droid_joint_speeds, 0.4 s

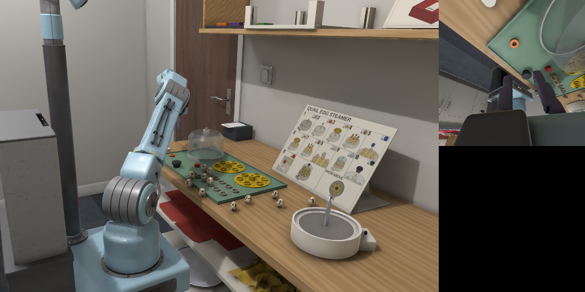R joints -43 54 39 47 -71 120 -32, 411 520 141, -7 -17 -98, 88 -47 2, 33. Torso joints 439. Base. Camera -207 -810 514, 53 80 -30, 84 -54 4

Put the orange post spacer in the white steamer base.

[0.17, -0.10, 0.07, 0.37, 0.34, -0.61, 1.42, 0.54, 0.000, 0.000, 0.000, 0.000]
